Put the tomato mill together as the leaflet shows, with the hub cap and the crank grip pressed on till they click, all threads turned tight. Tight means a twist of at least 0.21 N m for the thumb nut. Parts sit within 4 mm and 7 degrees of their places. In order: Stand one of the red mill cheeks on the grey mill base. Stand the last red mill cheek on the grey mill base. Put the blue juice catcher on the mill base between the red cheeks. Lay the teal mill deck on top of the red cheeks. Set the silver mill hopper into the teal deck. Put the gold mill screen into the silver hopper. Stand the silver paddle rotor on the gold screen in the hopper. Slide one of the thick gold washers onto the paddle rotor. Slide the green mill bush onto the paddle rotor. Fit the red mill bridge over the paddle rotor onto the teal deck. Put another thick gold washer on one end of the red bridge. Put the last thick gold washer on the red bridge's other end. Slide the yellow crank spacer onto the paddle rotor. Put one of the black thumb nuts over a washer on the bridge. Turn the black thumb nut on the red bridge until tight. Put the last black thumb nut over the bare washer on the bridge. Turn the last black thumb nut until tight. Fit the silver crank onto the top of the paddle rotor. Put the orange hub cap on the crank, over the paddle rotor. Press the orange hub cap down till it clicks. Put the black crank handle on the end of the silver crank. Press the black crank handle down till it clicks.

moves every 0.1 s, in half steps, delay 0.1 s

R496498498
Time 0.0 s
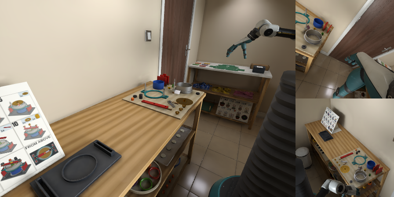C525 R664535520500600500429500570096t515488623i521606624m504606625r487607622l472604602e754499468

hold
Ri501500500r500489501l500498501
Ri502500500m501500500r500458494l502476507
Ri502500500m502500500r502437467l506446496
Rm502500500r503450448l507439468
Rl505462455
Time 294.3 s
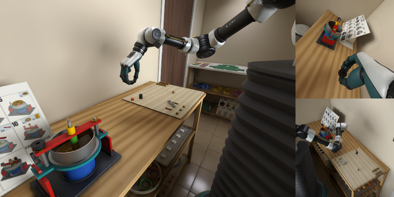C525 R476552409500600501426501433022t515530624i524567625m507565625r490543556l478542551e571513444

B504499520
B502499511
B503497519
B506495537
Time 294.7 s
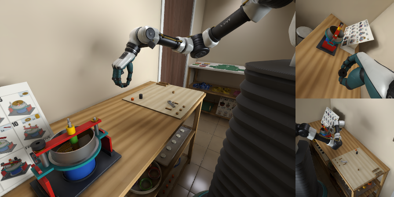C525 R472551401500600501430501429022t515529624i524567625m507565625r490543556l478542551e564513441

B509493553
B511492563
B512491568
B511491567
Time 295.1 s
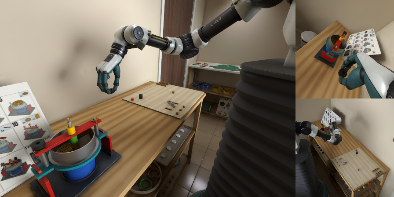C525 R459552376500600501443501418022t515530624i524567625m507565625r490543556l478542551e543513431

B509492559
B507494546
B505497528
B502499511
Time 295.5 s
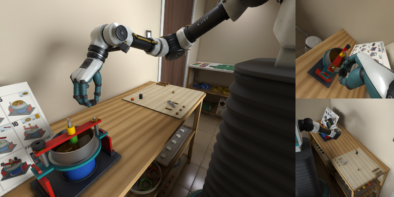C525 R452552354500600501455501411021t515530624i524567625m507565625r490543556l478542551e527513421

hold
hold
Rt500513497m499492497
hold
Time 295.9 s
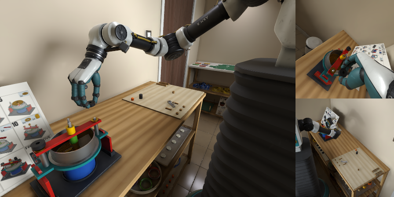C525 R452552354499600501455501411022t515529624i523566625m506565625r490543556l478542551e527513420

hold
hold
hold
hold
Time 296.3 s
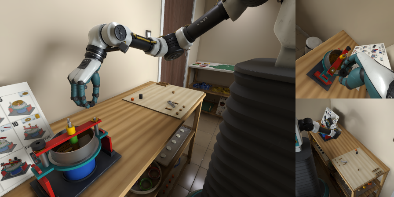C525 R452552354500600501455501411022t515529625i523566625m506565625r490543556l478542551e527513420

R503496497500490500500
R504496495500480500500
R504496495500470500500
R505496493500466500500
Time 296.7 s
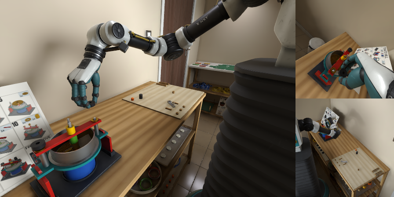C525 R452552354500600501466501406022t515529625i523566625m506565625r490543556l478542551e526513419

R505496493501462498500
R506494492501462498500
R506494492499464497500
R507496494500464500500
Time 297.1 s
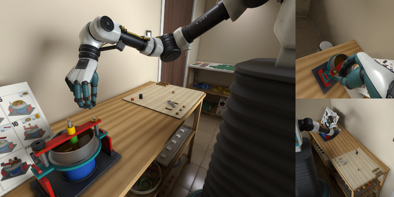C525 R453551352500600501493501400022t515529625i523566625m506565625r490543556l478542551e522514412

R507496494500464500500
R507496494501462498500
R508494492501462498500
R508494492501462498500
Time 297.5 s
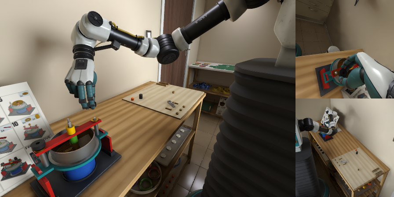C525 R454551351501600501520501402022t515529625i523566625m506565625r490543556l478542551e518514404

R505496493500464500500
R507498494500464500500
R507500494501466498500
R507504494501468498500
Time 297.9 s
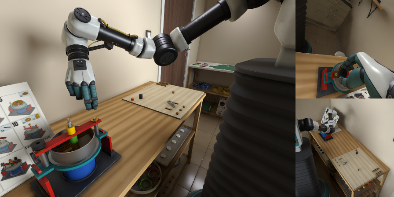C525 R455552350501600501547500412022t515529625i523566625m506565625r490543556l478542551e515514394

R506516496502476501500
R505528498502486501500
R504520500
R504506500500498500500
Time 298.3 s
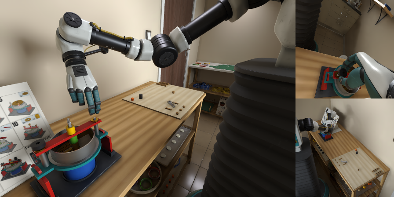C525 R455556349501600502555501416022t515529625i523566625m506565625r490543556l478542551e514514388

hold
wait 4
R504494502
hold
hold
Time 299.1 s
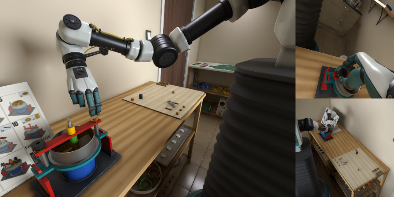C525 R455556350501600502555501416022t515529625i523566625m506565625r490543556l478542551e514514389

hold
R503504497
R503512497503500499500
R503514497
